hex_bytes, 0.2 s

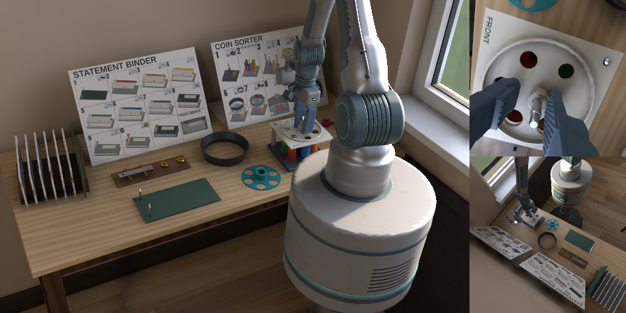R 235 961 1488, 0 100 1, -40 -1 92, 33. Base. Camera 1076, 2 59 81, 100 -3 0

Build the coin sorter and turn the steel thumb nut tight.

80480F71C7F7803801A27800800800
